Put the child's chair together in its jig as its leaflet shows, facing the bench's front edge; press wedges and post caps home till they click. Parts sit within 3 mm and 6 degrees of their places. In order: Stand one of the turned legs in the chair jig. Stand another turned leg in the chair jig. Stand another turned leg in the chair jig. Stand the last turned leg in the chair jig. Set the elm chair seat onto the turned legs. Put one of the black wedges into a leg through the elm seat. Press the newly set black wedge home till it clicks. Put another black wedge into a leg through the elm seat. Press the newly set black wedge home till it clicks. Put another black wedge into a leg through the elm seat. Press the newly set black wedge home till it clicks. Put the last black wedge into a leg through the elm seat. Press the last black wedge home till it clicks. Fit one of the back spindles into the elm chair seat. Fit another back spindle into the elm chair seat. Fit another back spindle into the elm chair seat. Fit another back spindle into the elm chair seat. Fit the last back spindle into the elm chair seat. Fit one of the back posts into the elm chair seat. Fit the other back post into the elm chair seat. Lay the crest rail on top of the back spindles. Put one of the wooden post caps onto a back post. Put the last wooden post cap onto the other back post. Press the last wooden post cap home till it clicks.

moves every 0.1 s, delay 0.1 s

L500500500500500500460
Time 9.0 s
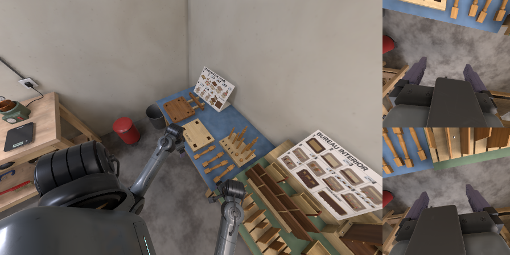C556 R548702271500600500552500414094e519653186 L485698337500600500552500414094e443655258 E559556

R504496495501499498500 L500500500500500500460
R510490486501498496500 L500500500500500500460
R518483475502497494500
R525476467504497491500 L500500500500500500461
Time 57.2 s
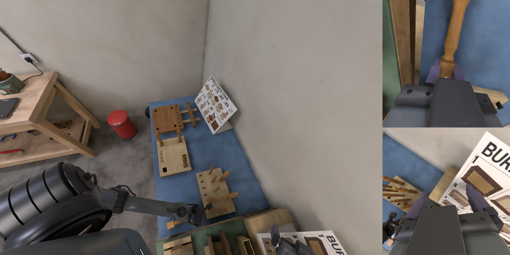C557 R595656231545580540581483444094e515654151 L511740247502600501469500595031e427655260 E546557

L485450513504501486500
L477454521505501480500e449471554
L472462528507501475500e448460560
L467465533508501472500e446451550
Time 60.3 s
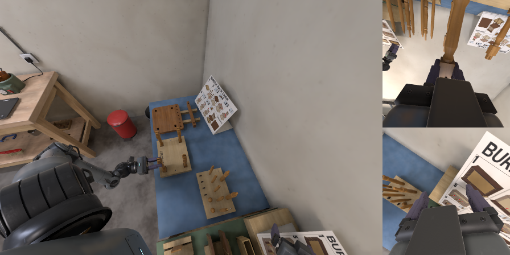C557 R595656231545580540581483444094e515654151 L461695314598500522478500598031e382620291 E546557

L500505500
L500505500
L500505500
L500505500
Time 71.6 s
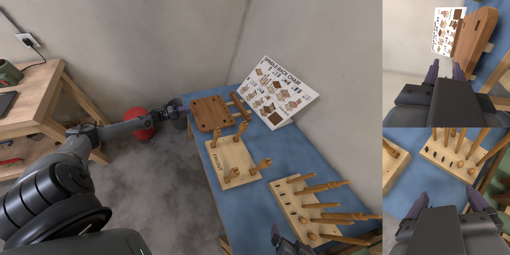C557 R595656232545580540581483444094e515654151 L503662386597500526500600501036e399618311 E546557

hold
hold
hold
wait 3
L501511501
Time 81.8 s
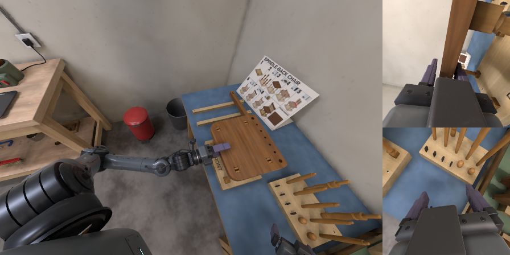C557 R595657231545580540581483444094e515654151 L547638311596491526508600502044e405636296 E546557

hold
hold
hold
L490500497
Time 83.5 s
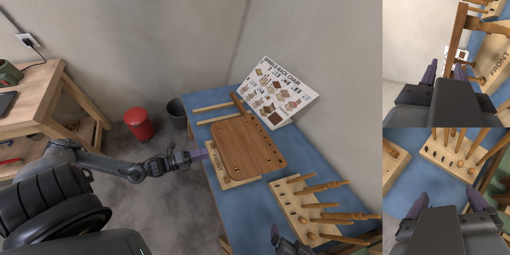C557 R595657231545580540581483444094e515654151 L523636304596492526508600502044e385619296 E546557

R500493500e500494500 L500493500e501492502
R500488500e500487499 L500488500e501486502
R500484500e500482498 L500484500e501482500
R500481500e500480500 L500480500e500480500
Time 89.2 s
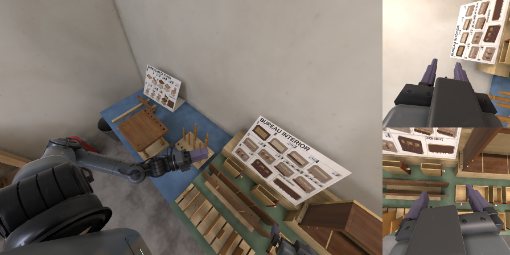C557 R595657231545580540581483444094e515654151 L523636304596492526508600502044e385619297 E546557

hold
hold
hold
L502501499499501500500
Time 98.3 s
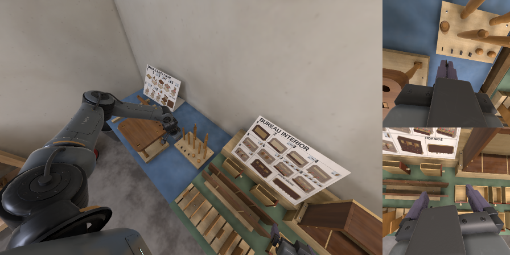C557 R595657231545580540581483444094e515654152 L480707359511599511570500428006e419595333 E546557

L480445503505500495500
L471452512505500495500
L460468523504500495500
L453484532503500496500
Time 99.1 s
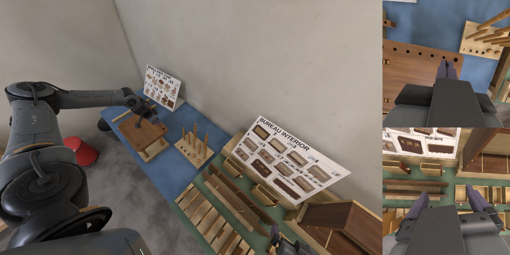C557 R595657231545580540581483444094e515654152 L448683378523595522570500429006e387575320 E546557

L450501537502500498500
L451501537502500498500
L455502534502499498500
L460504529502499499500
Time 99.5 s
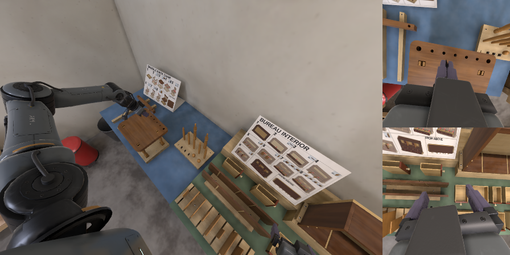C557 R595657231545580540581483444094e515654152 L426683394526593525570500428006e386574319 E546557

L472508522502500499500
L483511514
L491511508
L496508504
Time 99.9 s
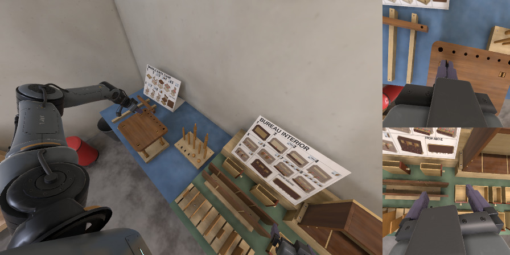C557 R595657231545580540581483444094e515654151 L415687403527592527570500429006e389578321 E546557

L498504502
hold
hold
L500500500
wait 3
L498503498505500496500
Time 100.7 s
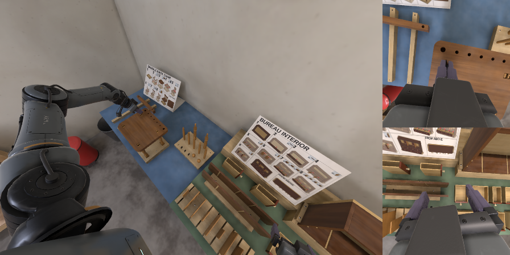C557 R595657231545580540581483444094e515654151 L414689404527592527570500429006e390580322 E546557

L496505495509500492500
L495505493506500493500
L496505495
L498504497500500500500
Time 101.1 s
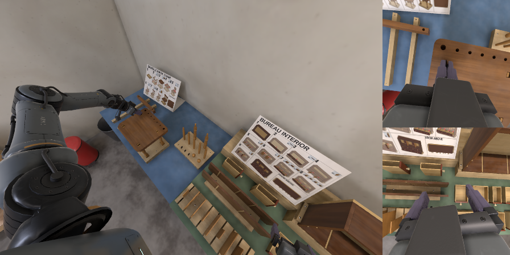C557 R595657231545580540581483444094e515654152 L412690402534588534570501429006e387578320 E546557

L497502497498500502500
L498502499494500507500
L500504501489500511500
L503505502486500514500e528513518
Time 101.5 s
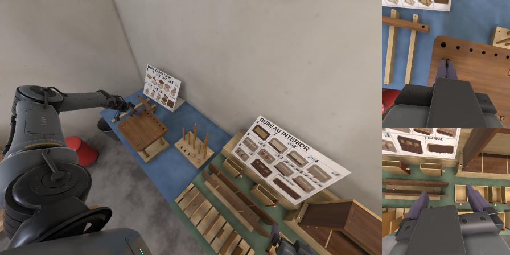C557 R595657231545580540581483444094e515654151 L411691401530590531570501429006e388579320 E546557

L503505502486500515500
L503505503488500513500
L503506502490500510500
L502504501494500506500
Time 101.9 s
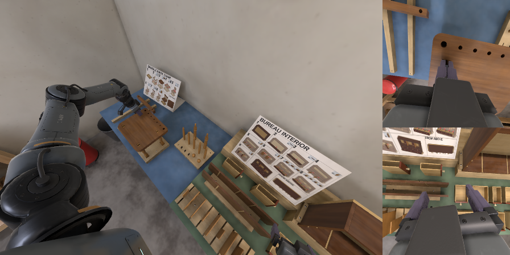C557 R595657231545580540581483444094e515654151 L412693402511599512570501428006e402585329 E546557

hold
hold
hold
L500500500500500500513
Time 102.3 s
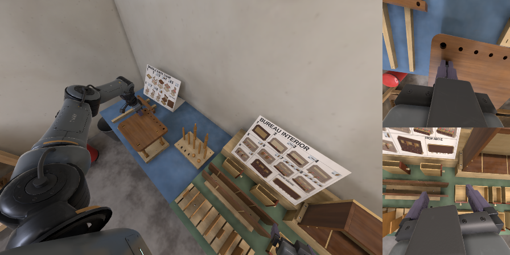C557 R595657231545580540581483444094e515654152 L413694402506600506570500428006e410588332 E546557

hold
hold
hold
hold
hold
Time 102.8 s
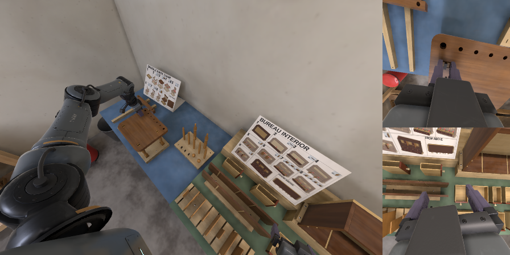C557 R595657231545580540581483444094e515654152 L413694402506600506570500428019e409588332 E546557

hold
hold
L500493500
L501488499
L504490496
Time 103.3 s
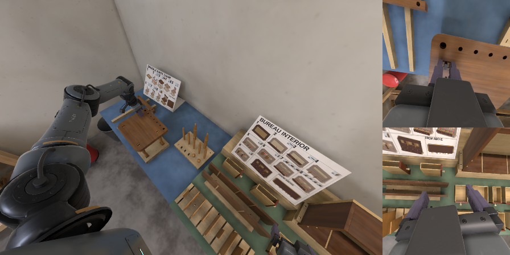C557 R595657231545580540581483444094e515654152 L413693402506600506570500428019e409587332 E546557

L508497492
L507502493
L503506497
L500507499
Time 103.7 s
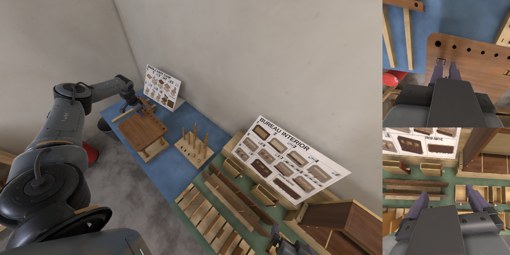C557 R595657231545580540581483444094e515654152 L415691400506600507570500428019e405584330 E546557

L500508498
L501511496
L501513495
L501514495
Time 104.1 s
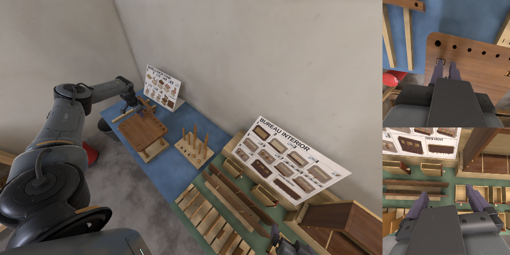C557 R595657232545580540581483444094e515654151 L415692400506600507570501429018e405585330 E546557

L502512496
L502505497
L502498499
L501497500
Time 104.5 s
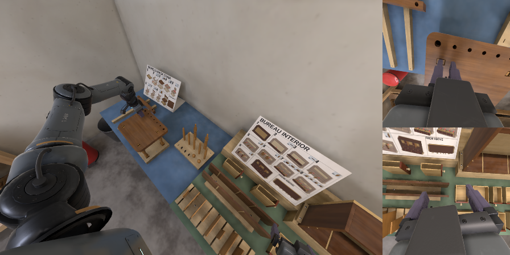C557 R595657231545580540581483444094e515654151 L415692400505600507570501429019e405585330 E546557

hold
L499499500
hold
L501498500
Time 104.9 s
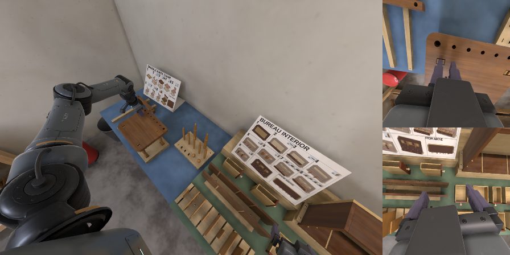C557 R595656231545580540581483444094e515654152 L415691400506600506570501428019e405585330 E546557

L507493495
L516489489
L530490478
L543494468
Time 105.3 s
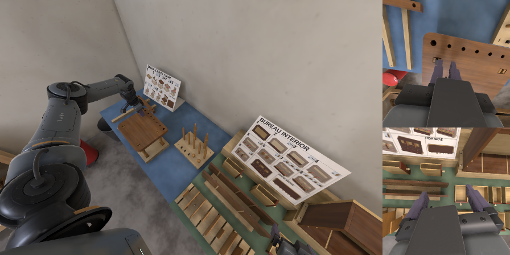C557 R595657231545580540581483444094e515654152 L419689397506600507570501428019e402582329 E546557

L549497463
L550497463
L551496463
L551496463e506497504
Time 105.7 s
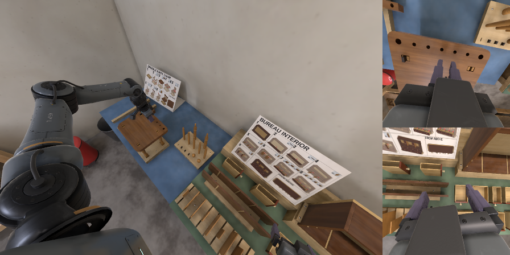C557 R595657231545580540581483444094e515654152 L439686382506600507570501428019e397579326 E546557

L550497463
L550498464
L550507466
L548518470
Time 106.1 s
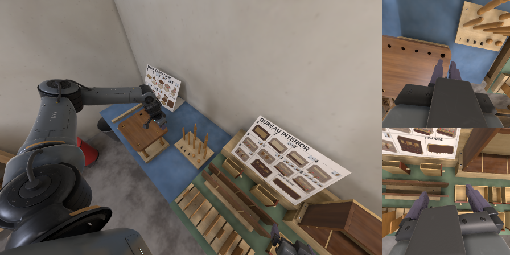C557 R595657231545580540581483444094e515654151 L461685366506600507570501429019e401580329 E546557

L541534478
L532547487
L524555495
L518559500e537530501
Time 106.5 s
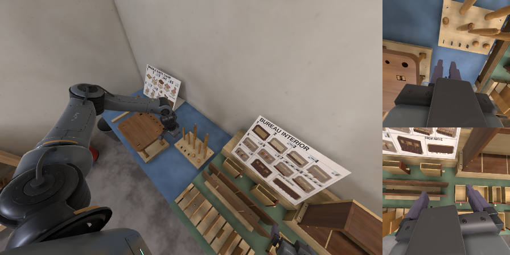C557 R595657231545580539581482444094e515654151 L479699356506600506570501428019e416589334 E546557

L513561503e538531498
L510560504
L506555504
L502547503
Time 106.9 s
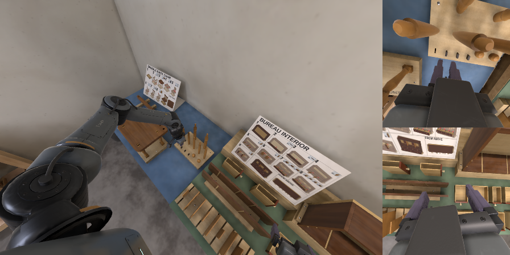C557 R595657231545580539581482444094e515654151 L486725357506600506570500428019e433603333 E546557

L500534503
L499522502
L499511501
hold
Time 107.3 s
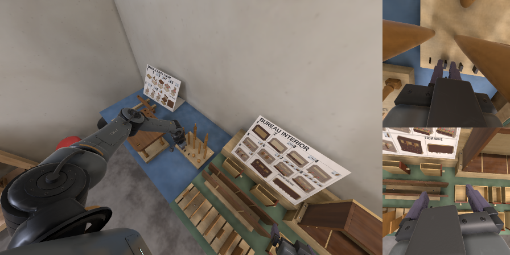C557 R595657231545580540581482444094e515654151 L487741357506600506570500428019e442614328 E546557

hold
L500500501
hold
L500500500
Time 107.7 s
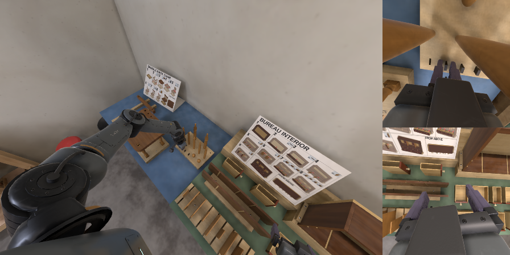C557 R595657231545580540581483444094e515654152 L487742358506600506570500428019e442615327 E546557

hold
hold
L499499500500500500488
hold
hold
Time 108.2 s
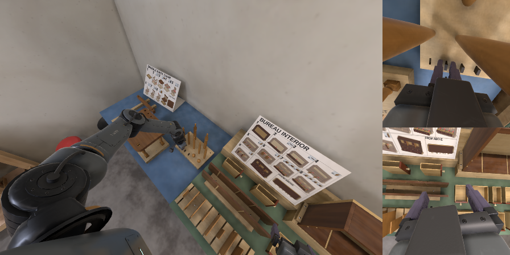C557 R595657231545580540581483444094e515654152 L486742358506600507570500428019e442615327 E546557

hold
hold
hold
L500500500500500500497
hold
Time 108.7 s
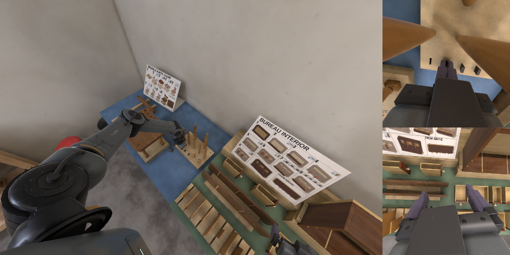C557 R595657231545580540581483444094e515654152 L486742358506600507570500428006e442615327 E546557

hold
L500487500500500500507
L500473500
L497458500e476471514
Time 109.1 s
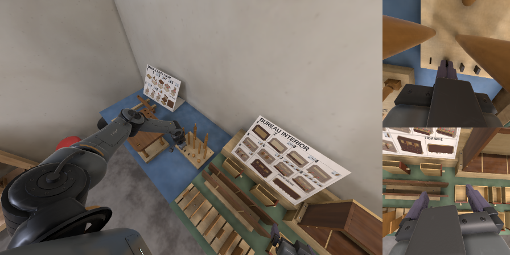C557 R595657231545580540581482444094e515654152 L487740357506600507570500428005e440613328 E546557

L495448498500500499500e470465514
L492443498501500498500e462463509
L489442498503500497500e458465504
L487443498504500496500e455466499
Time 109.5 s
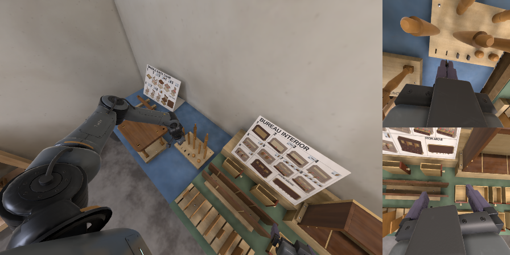C557 R595657231545580540581483444094e515654152 L485718357508599508570500428006e426599333 E546557

L485443500505500495500
L479445503505500494500
L471451506506500493500
L460466511506500493500
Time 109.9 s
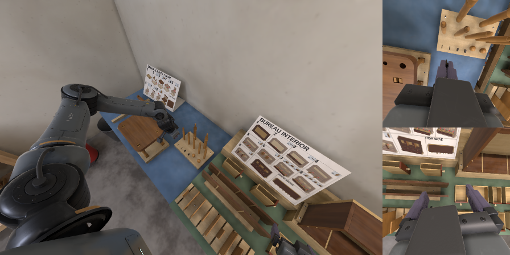C557 R595657231545580540581483444094e514654152 L478693357515598516570501429006e406585331 E546557

L451483516506500494500
L451496518505500495500
L457503516504500496500
L470508513503500497500
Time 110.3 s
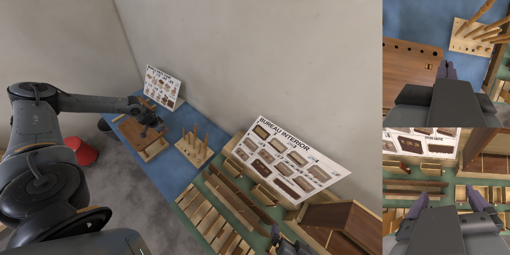C557 R595657231545580540581483444094e515654152 L458683363524594524570500429006e386575319 E546557

L482511510
L492511507
L496509504
hold
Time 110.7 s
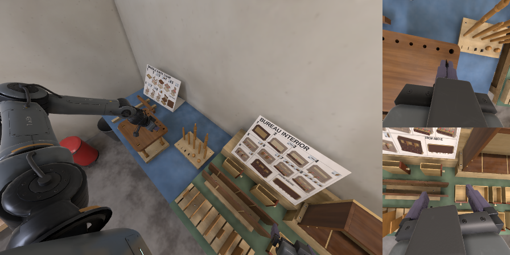C557 R595657231545580540581483444094e515654152 L449687368527593527570500428006e384573317 E546557

hold
hold
hold
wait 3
L498503497505500495500
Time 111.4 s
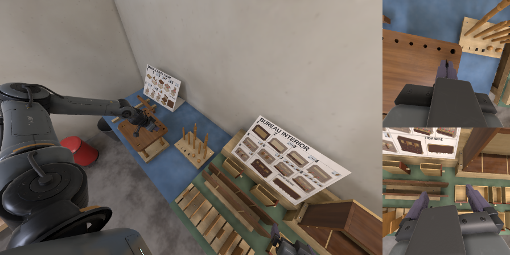C557 R595657231545580540581483444094e515654152 L449689368526593527570501429006e384574317 E546557

L495505494509501491500
L494506493507501493500
L496505496
L498503498500500500500
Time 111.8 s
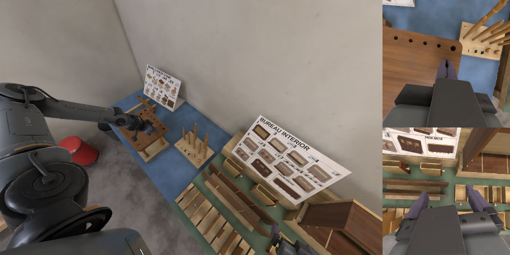C557 R595657231545580540581483444094e515654152 L447691366534587534570501428006e381572315 E546557

L497502497498500502500
L498503498493500506500
L501504501489500511500
L503504502487500514500
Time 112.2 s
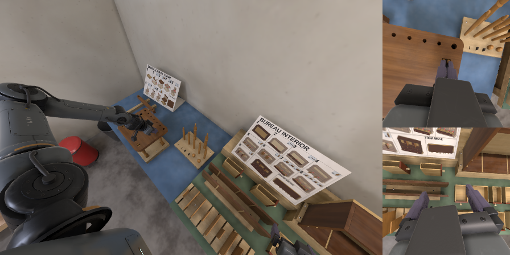C557 R595657231545580540581483444094e515654152 L446692365529591528569500428006e382573316 E546557

L503505502486500515500
L502505503487500513500
L502505502490500511500
L501503501495500506500
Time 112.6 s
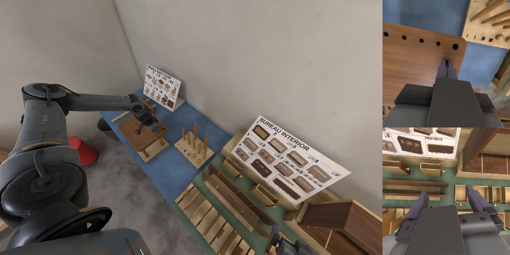C557 R595657231545580540581483444094e515654151 L447694366510599510569500428006e392579323 E546557

hold
hold
hold
L500500500500500500513
hold
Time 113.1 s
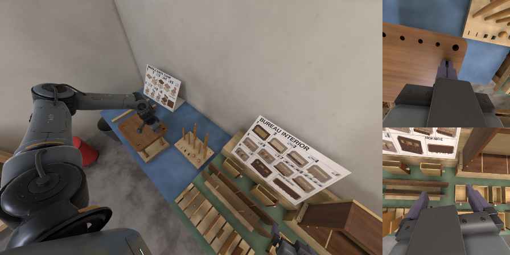C557 R595657231545580540581483444094e515654152 L447694366507600507569500428006e395581325 E546557

hold
hold
hold
hold
